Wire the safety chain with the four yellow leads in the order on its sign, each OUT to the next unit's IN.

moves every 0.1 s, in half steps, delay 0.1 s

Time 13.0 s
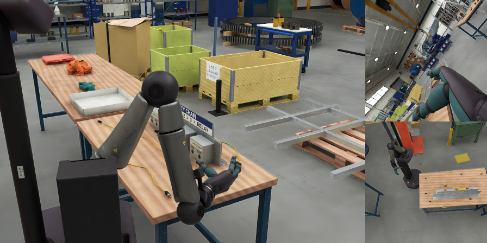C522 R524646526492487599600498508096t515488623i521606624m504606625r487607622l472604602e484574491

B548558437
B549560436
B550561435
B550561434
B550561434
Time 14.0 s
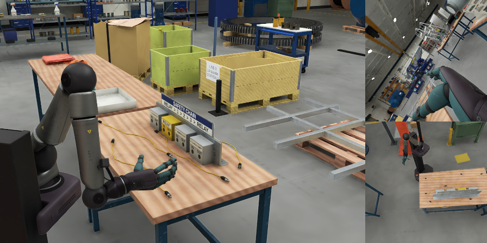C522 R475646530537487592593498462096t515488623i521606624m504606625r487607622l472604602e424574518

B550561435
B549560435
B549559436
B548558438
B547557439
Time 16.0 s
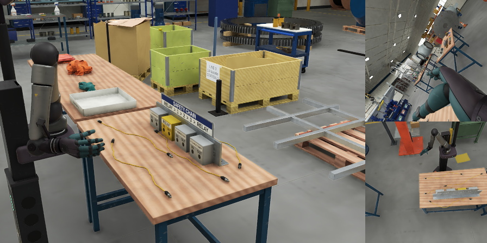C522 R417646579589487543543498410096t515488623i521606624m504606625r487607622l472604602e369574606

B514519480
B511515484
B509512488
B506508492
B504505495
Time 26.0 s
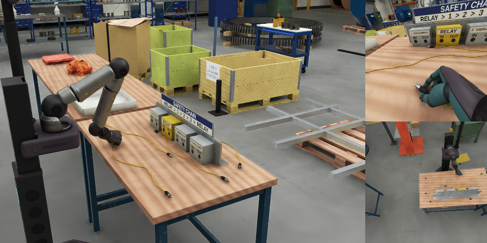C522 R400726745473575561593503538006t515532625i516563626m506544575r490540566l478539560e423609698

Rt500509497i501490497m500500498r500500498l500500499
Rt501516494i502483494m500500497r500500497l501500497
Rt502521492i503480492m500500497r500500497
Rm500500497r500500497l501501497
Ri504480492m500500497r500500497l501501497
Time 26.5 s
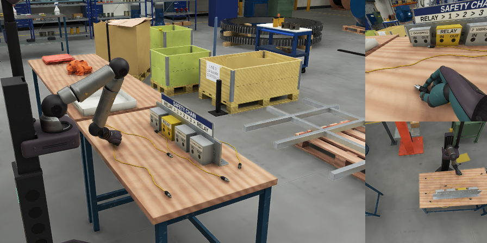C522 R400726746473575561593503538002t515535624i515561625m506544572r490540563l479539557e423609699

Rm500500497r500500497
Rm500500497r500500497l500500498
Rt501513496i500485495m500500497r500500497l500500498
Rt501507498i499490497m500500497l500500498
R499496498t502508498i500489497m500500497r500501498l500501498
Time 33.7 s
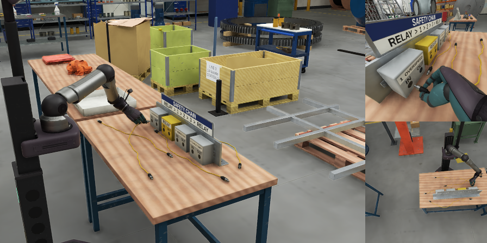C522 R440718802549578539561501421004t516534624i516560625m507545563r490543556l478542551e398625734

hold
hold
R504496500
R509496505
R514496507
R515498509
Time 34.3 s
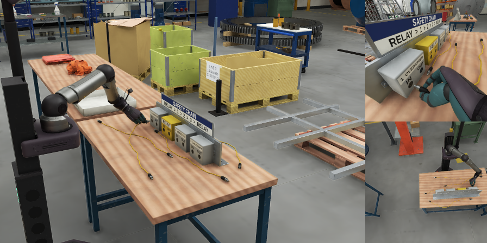C522 R440718803549578539561501421004t516534624i516560625m507545563r490543556l478542551e398625734

R514498507
R513498505
R510496504
R508496503
R505498502
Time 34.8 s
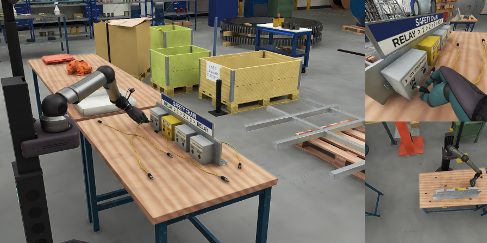C522 R443718804549578539561501421004t516534624i515560625m507545563r490543556l478542551e399626735

R504498500
hold
Rt502511497i502489497
Rt502513496i502487496
Rt503515495i503485495
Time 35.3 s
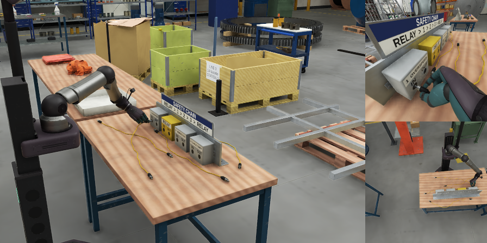C522 R443718805549578539561501421004t515534624i516560625m507545563r490543556l478542551e399627735

Rt503517494i503483493
Rt503518494i503481493
Rt503519493i503480492
Rt504519493
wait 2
R502498499t504524490i504476489
R503498503t505525490i505475489
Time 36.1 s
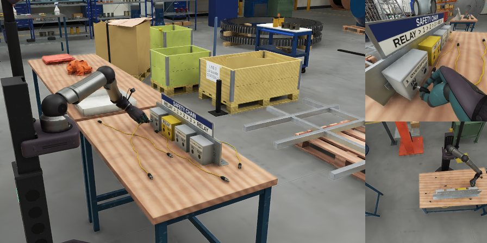C522 R443718805549578539561501421003t515535624i516560625m507545563r490543556l478542551e399627735

R509498507t504525490i504474488
R517496515
R522496517
R526496520
hold
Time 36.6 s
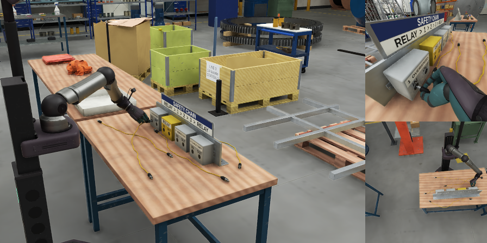C522 R445718806549578539561501421002t514536624i515560625m507545563r490543556l478542551e398628735

R520496516t504525490
hold
hold
hold
R509498505
R504498498
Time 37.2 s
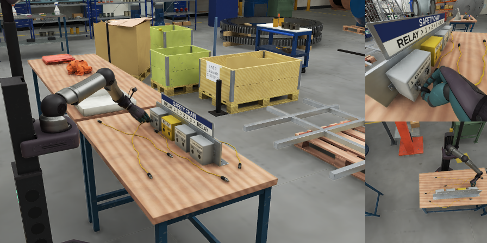C522 R446718807549578538561500421001t513537624i515561625m507545563r490543556l478542551e398630736

R500498494
R496498491
R496498491
hold
hold
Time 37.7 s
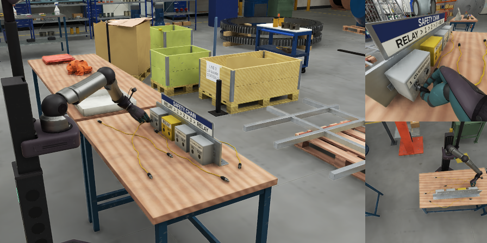C522 R445718806549578539561501421002t515536624i515560625m507545563r490543556l478542551e399628735

Rt501519493i503481493
Rt500512496i502489496r500501499
Rt500513495i502487496
Rt501516494i503484495
Rt501519493i503482493
Rt501522492i503479492
Rt501524490i504477490
Rt501520493i503482493
Rt500507498i501494498
Rt500499500i500501500
Rt500497500i500503500
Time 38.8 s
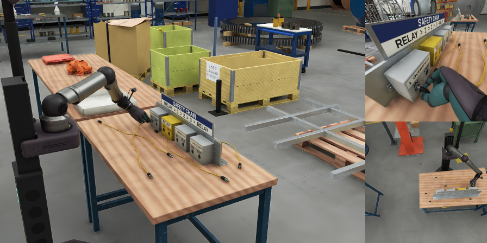C522 R445718806550578539561501421003t515534624i515560625m507545563r490544556l478542551e399628735

Rt500495500i500505500
Rt500482500i500517500m500499505r500498504l500500503
Ri499515500m500499504r500497506l500499503
Rt500488500m500498508r500499504l501498506
Rt500496500m500500506r500499505l500499503
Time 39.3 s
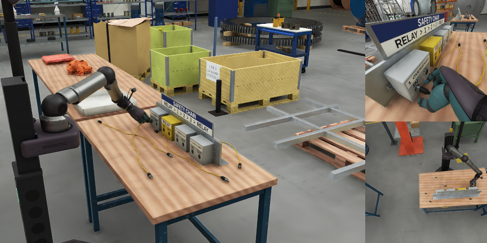C522 R445718806549578539561501421028t515517625i515577626m507544567r490541560l478541554e399628735

Rm500500506r500499505l500500503
Rr500498503l500500502
Rr500500502
Rr500500501l500500501
Rl500500501
R497496497500502500500
R489486494500504500500
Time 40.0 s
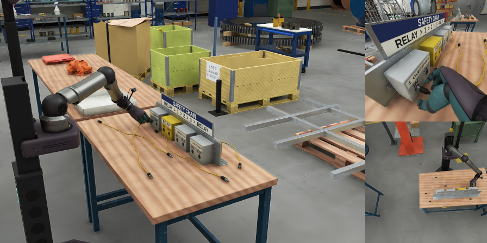C522 R445718806549578539561501421031t515515625i515578625m507543574r490540566l478540559e399628735

R479470485502510499500m500500501l501499501
R465448469502518499500
R454432448501530497500
R458432420499538498500
R466442395499546498500
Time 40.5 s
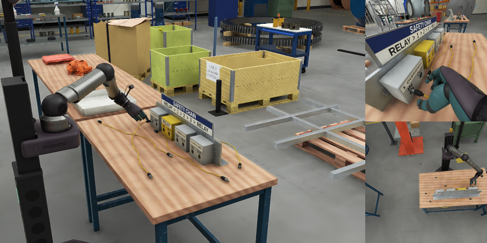C522 R440711801554577534553501415031t515515625i515578625m507543575r490540566l479539560e398623734

R484462374500550500500
R499480359500552500500
R511494352500552500500
R516500348499550498500
R518502347499550498500
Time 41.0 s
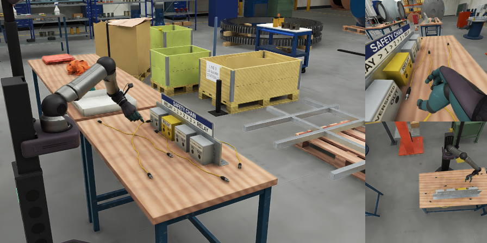C522 R439705777562577516524501403031t515515625i515578625m507543575r490540566l479539560e402613727

R519504349499550498500
R520504348500552500500
R520504348500552500500
R520504348500552500500
R521504350499550498500
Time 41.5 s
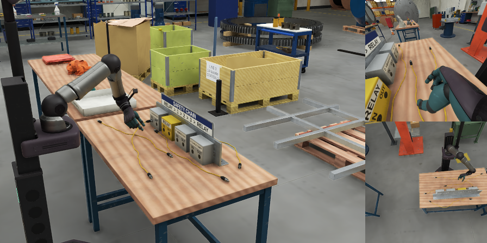C522 R442706748564576495492501400031t515515625i515578625m507543575r490540566l479539560e410608717

R521506350499550498500
R521506350500550500500
R523504349500550500500
R522504347500550500500
R522504347500550500500
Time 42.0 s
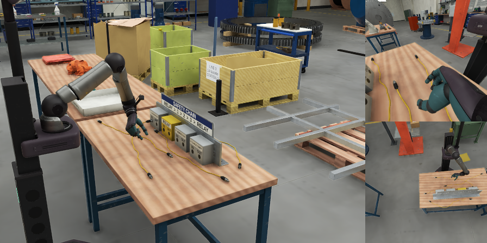C522 R447707719560576475460501408031t515515625i515578625m507543575r490540566l479539560e417604704

R520504348499550498500
R523504349499550498500
R523506349500550500500
R523504349502550499500
R523506349502550499500
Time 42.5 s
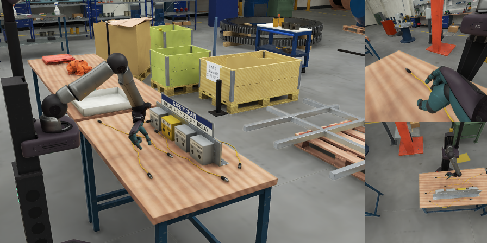C522 R451709690549575457433501426031t515515625i515578625m507543575r490540566l479539560e422601689

R522508352501550497500
R521514361499548498500
R518522384500544500500
R515528411500536500500
R508532442500526500500
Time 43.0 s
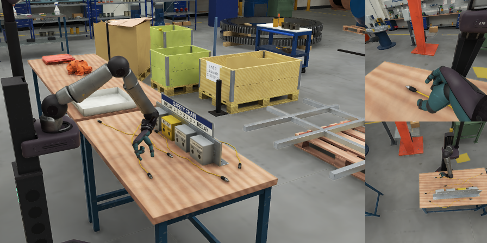C522 R455711663534575444413502450031t515515625i515578625m507543575r490540566l479539560e426601673

R504530468500518500500
R500524485
R500518494500508500500
R499512498
R500508500
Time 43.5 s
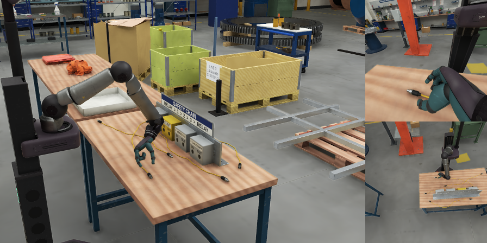C522 R455716658528575441408502460031t515515625i515578625m507543575r490540566l479539560e429606669

hold
hold
hold
R497500499
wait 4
R498500501
hold
hold
R502508488t500506500i500495500
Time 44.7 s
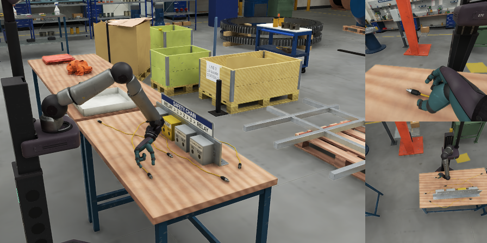C522 R455717658527575440408502461031t515515625i515578625m507543575r490540566l479539560e430607669

R507516475499502498500
R511530460499504498500i500495500
R515538454t500505500i500494500
R513542460502504499500t500505500
R510540467t500505500i500494500
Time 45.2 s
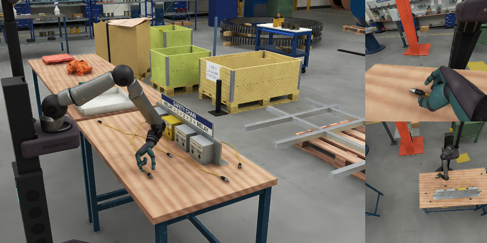C522 R457722653527575440407503462020t515522625i515571626m507543575r490540566l479539560e431610668

R505528481t500505500i500494500
R501516491500500500500t500505500i500494500
Rt500506500i501494500
Rt500505500i501494500
Rt500506500i501494500
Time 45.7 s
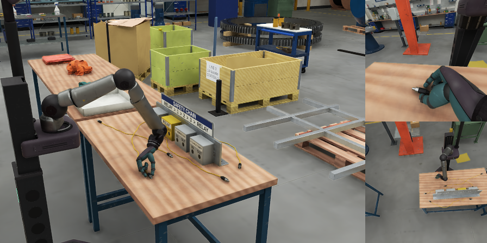C522 R458726650526575440407503463008t515530625i516563626m507543575r490540566l479539560e433614666

R500502500t499506500i500494500
Rt500502499i500497499
Rt500509496i501490496m500500498r500500499l500500499
Rt501516494i503483493m500500497r500500497l500500497
Rt502521492i504480491m500500497
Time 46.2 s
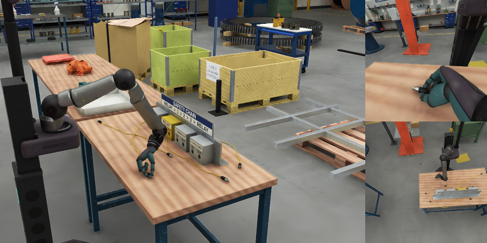C522 R458726650526575439407503463004t515533624i516559625m507544574r490540565l479539559e433614666

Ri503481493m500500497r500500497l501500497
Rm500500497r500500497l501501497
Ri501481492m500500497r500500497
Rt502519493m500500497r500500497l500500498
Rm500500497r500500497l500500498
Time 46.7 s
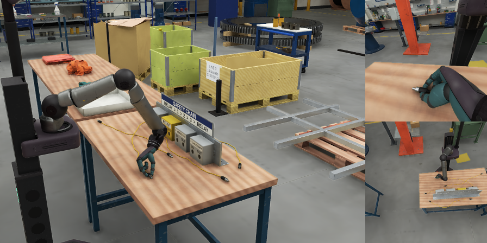C522 R458726650526575440407503463002t515534624i517559626m507544569r491540560l479540554e433614666

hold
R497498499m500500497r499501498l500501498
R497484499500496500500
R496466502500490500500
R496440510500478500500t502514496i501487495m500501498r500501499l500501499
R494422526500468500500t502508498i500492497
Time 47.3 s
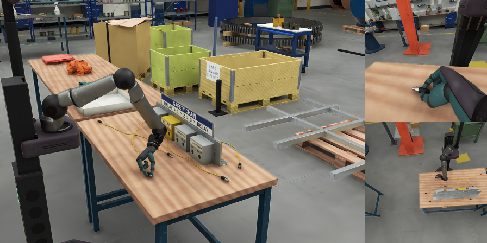C522 R458725650527575440408503461002t515534624i517558625m507544564r490540557l479541552e433613666

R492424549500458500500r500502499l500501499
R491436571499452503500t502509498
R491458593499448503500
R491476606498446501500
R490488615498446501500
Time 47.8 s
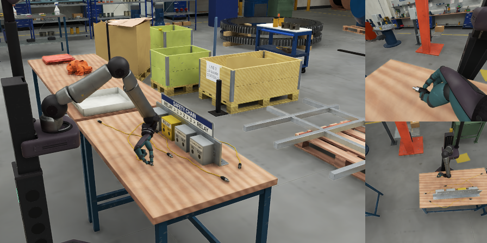C522 R458712659541576449421502439003t516534624i516558625m507545563r490542556l478542551e426601671

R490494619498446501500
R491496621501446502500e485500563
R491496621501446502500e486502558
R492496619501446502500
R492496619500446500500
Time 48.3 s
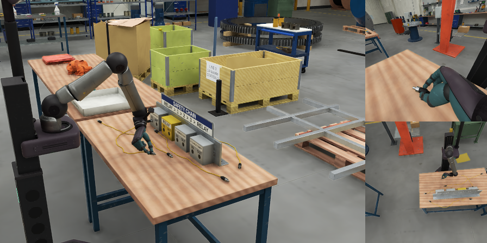C522 R457711682556576466447501415003t516534624i516559625m507545563r490542556l478542551e423599684

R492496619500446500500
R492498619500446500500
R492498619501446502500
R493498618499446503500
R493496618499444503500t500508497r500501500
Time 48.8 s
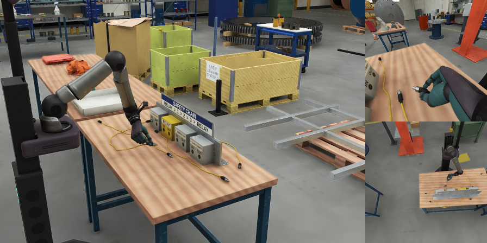C522 R456710706564576487480500402003t516534624i516559625m507545563r490542556l478542551e419599694

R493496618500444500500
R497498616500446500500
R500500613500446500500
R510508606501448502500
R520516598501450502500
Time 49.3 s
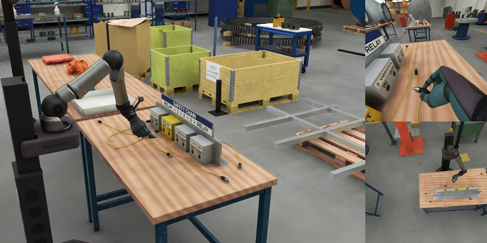C522 R456710730563577509515500401003t515534624i516558625m507545563r490543556l478542551e415600703

R532526582501456502500t501510497i501491497
R540534563500462500500t502512497i502489497
R539534542500472500500t502514496i502487496
R533528527500480500500t502515495i503485494
R523520514500488500500t502517494i503482493
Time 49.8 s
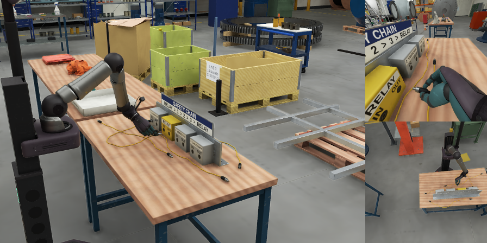C522 R461715746558577526542500409002t515535624i516559626m507545563r490543556l478542551e415605707

R516512506500492500500t501511497i501488496
R510508502t501508498i500492497
R506504500
R504502498502498499500
hold
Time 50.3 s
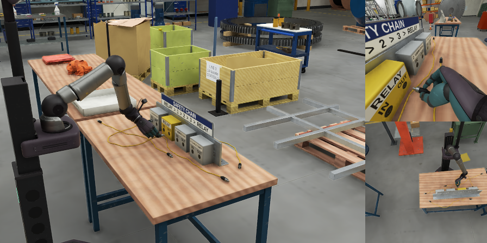C522 R465718748556578530547500412003t515534624i516558625m507545563r490543556l478542551e417608708

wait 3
R499498498
hold
R501498497
hold
hold
R510496502
R520496507
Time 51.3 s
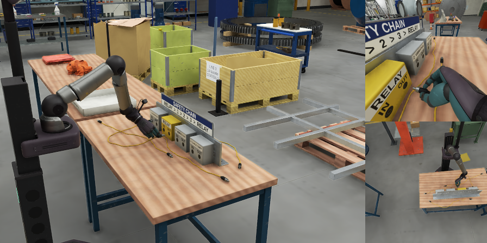C522 R465719748556577530548500412003t515534624i516558625m507545563r490543556l478542551e417608708

R531496511
R533496512
R529498512
R521498508
R513498505
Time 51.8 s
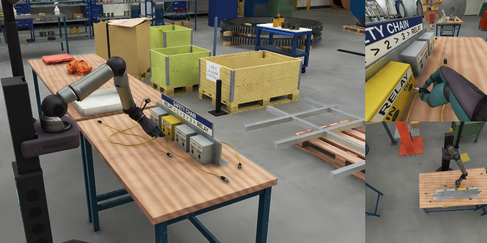C522 R470718751556577530548500412003t515534624i516558625m507545563r490543556l478542551e418609708

R508498503
R507498501
R507498501500500500500t502510497
Rt503512496i502489496
Rt504514496i502487496
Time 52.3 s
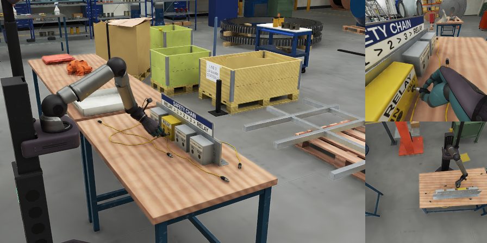C522 R472718752556577530548500412003t514534624i516558625m507545563r490543556l478542551e418610708

Rt504515495i503485495
Rt504517494i503483493
Rt504518493i503481492
hold
hold
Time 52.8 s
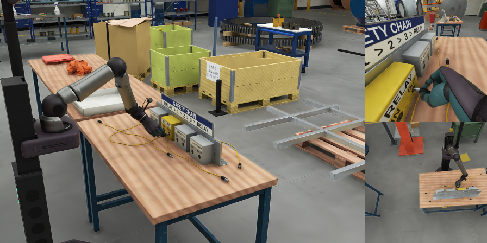C522 R472718752556577530548500412001t514535624i516558625m507545563r490543556l478542551e418610708

R503498501t505523491i504477490
R503498503t506525490i505476489
R510498509
R517498515i504475489
R524496520
R526496521
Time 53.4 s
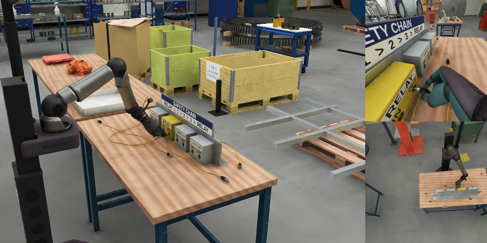C522 R473718752556578530548500412001t514535624i516558625m507545563r490543556l478542551e418611708

R525496522t504524490i505474488
hold
hold
hold
hold
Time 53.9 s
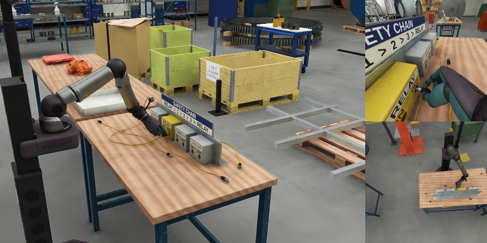C522 R474718753555578529547500412000t511537623i516559626m507545563r490543556l478542551e418612709

R513500510
R505500502
R500498496
R496498491
R496498491
hold
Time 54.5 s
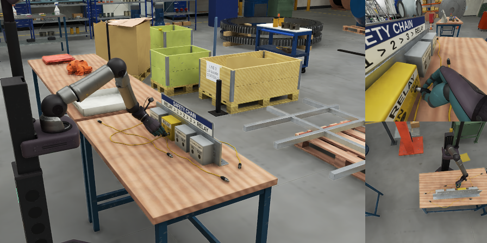C522 R473718753556578530547500412000t512537623i516559625m507545563r490543556l478542551e418611708

hold
hold
hold
R498498501t503517494i503482493m500501499r500500499
R497496503t502511497i502488496
hold
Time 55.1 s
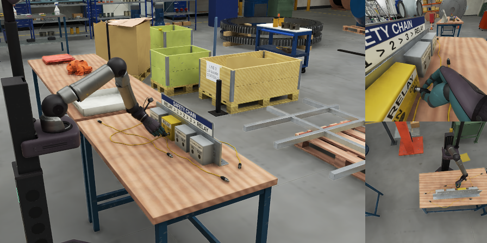C522 R473718752556577530548500412001t513536624i516558625m507545563r490543556l478542551e418610708

R500496504t502512496
R506496508t501512496
R513498514t501514495i502486494m500499501
R519498518t502516494i503483493
R523498523t503518493i503479491
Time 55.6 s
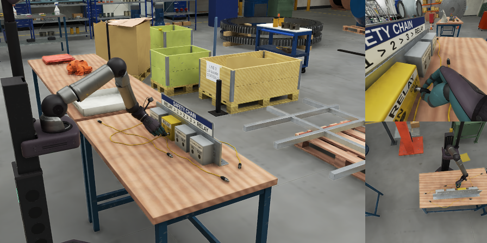C522 R473718753556578530547500412001t512536624i516559626m507545562r490543555l478542550e418611708

Rt505519492i504476490
R519498518t507522491i505473488
Rt509523490i506471487
hold
hold
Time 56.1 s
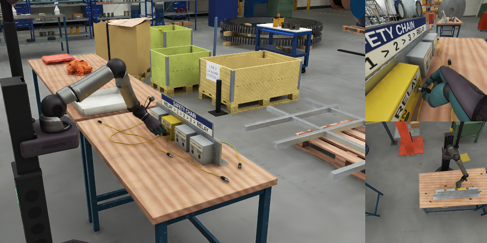C522 R475717754556578529547499412000t510538623i516560625m507545563r490543555l478542550e418612709

R507500506
R503500501
R498500496
R496500491
hold
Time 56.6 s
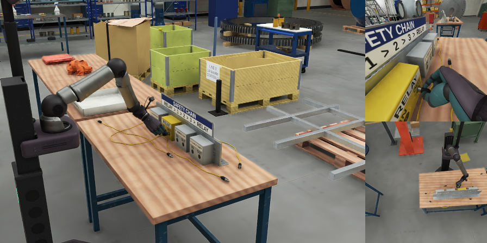C522 R474717754556578529547500412000t512538623i516559625m507545563r490543555l478542550e418611709

hold
Rt505525489
hold
Rt503519493i503481492
Rt503515494i503484494
Rt502514495i502486495m500501499
Rt502512496i502488496
hold
